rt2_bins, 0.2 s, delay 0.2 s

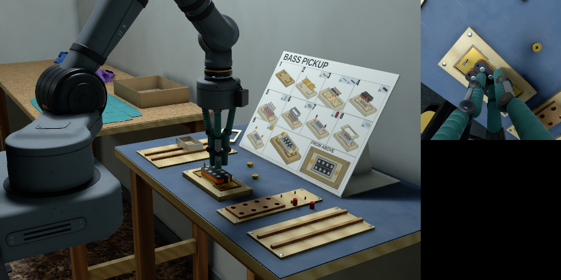R 484 196 55, 0 0 -100, 100 -4 0, 16. Base. Camera -104 -839 493, 46 83 -31, 88 -48 -1

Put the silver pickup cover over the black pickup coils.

0 133 163 131 128 128 128 134 128 128 128
